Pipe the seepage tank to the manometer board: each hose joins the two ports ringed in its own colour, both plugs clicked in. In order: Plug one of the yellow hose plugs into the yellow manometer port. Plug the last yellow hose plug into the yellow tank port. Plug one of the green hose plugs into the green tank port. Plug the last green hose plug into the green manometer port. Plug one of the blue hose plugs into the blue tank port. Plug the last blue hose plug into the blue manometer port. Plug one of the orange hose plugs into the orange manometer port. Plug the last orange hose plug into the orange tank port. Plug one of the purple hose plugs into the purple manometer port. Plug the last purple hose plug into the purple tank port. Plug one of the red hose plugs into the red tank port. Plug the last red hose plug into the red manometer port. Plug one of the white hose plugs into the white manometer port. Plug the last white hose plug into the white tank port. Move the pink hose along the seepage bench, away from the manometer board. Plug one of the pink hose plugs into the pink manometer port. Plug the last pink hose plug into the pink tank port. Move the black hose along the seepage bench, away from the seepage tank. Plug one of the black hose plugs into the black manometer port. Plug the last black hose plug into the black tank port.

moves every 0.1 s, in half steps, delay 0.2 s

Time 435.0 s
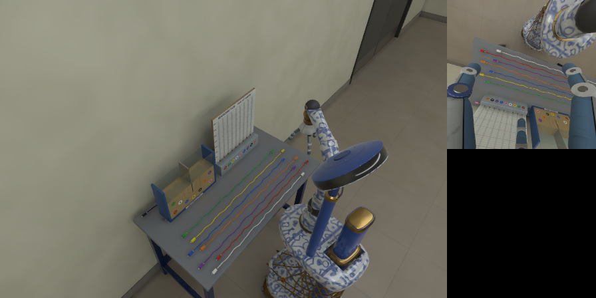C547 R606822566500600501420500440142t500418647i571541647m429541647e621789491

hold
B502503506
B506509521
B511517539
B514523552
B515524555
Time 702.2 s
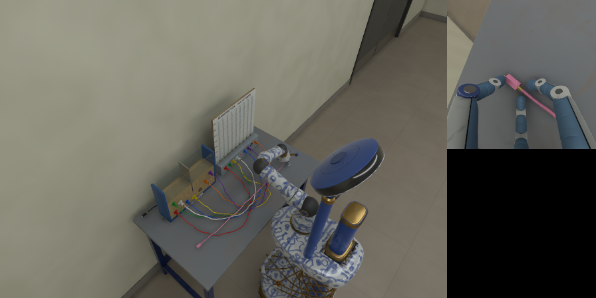C547 R601938633526589538450546426034t500463648i517509647m484509647e545851546

Ri503505499m493504500
R500502500
R499486498
R497470497503500497500i505496502m494497501
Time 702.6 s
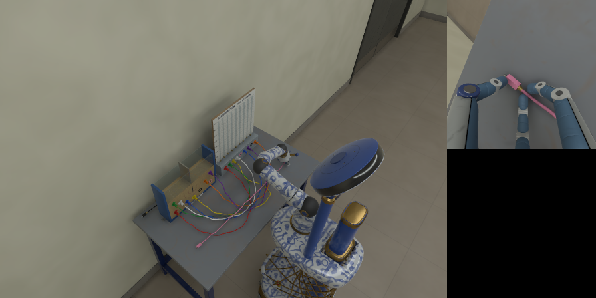C547 R601938633526589538450546426033t500464647i514513645m485512646e545851546

R491462489514500491500m498496500
R485462479523502484500i501496501m500497500
R481468474527502483500i499500500m501500500
R482478476527502483500m501501500
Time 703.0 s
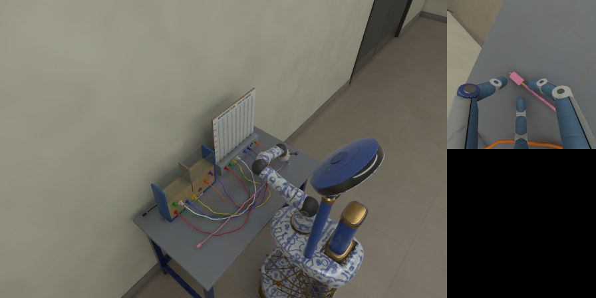C547 R600932632529585543452552430037t500464647i519510647m480510647e543848542

R490488485517502489500
hold
R500500500
hold
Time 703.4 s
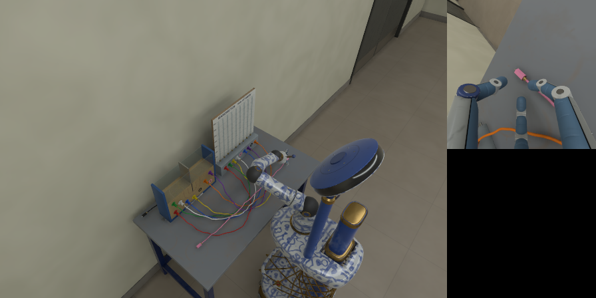C547 R597927628538575555457567439036t500464647i518510647m481511647e534849530

hold
hold
hold
Rt500517500
hold
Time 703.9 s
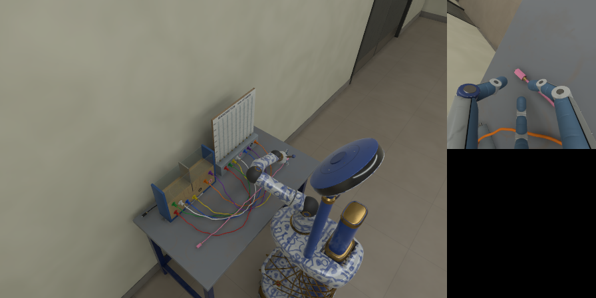C547 R597927628538575555457567439036t500464647i518510647m481511647e534849529

hold
hold
hold
hold
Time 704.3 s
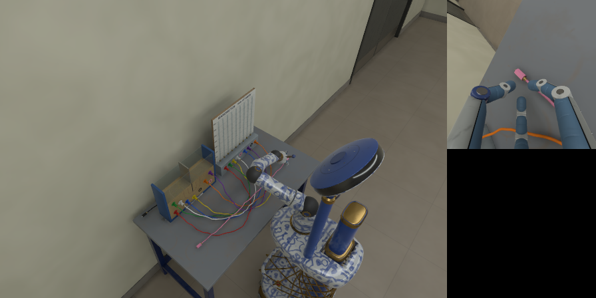C547 R597927628538575555457567439025t500481647i518510647m481511647e534849529

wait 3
R510516515
R520534530
R523544533
R518542524e510530531
R510536512e506530523
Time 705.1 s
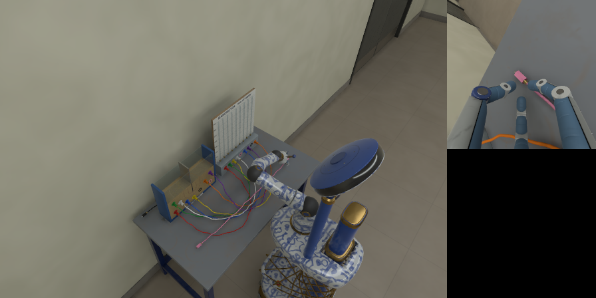C547 R600932632538575554457567439025t500481647i518510647m481511647e537853536

R502530506e503520513
R501516502e502508506
R500510500500500500500i501504501e500502500
Ri502509502m499508503
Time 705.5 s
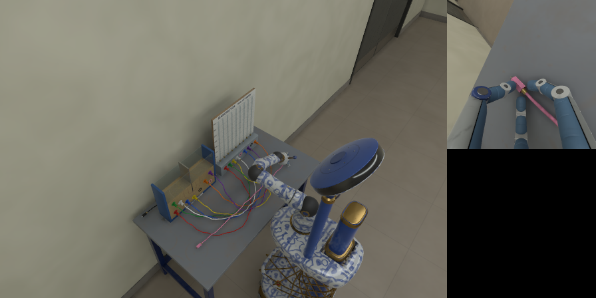C547 R602938634538574555457567439023t500481647i518508646m482508646e537857539

Ri503513503m499512504
R500508500i491504503m512502502
Ri481498497m518498498
Rm519499496
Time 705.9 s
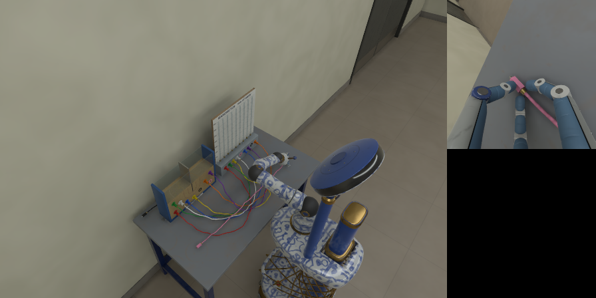C547 R602938634538574555457567440022t500481647i517507646m483507646e538857539

Rm522496490
Rm525496487
Rm524497487
Rm522498488
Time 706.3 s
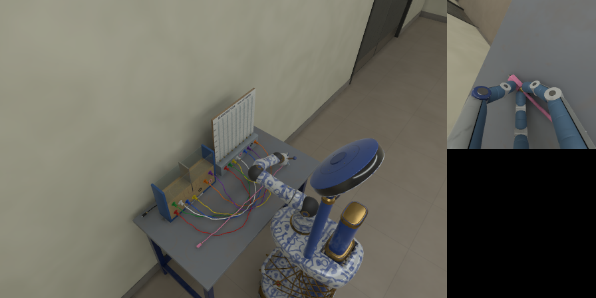C547 R602939634538574555457567439010t500481647i511503647m492503647e538857539

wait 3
R500486500500498500500
R495466497499492498500
R478448490497480500500
R462444482497468500500i484499493m520496488
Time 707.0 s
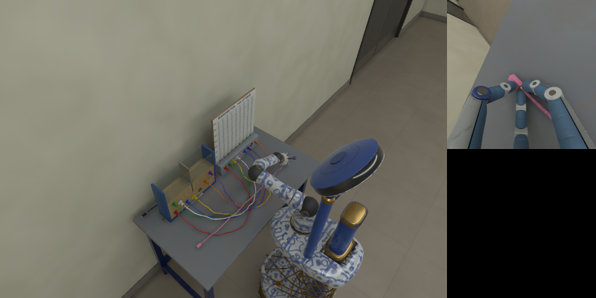C547 R602938634538574555458567439010t500481647i513504648m494504646e538856538

R449452480497462500500i483498493e494454461
R442464478497458500500i482498492m519497489e487474459
R432476478496458501500e485486460
R426482481496458501500i481497492
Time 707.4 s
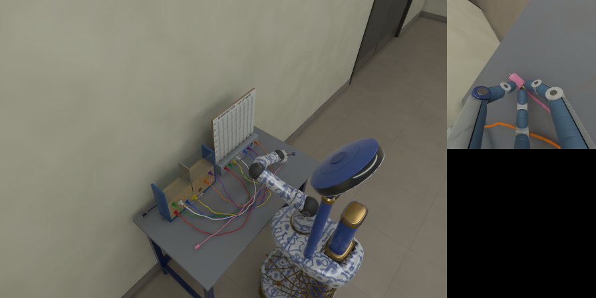C547 R594927631526575561471566431010t500481647i515505649m497503645e537845532

R421486483498456501500
R419488484500456503500
R419488487501458504500
R417490488503458503500
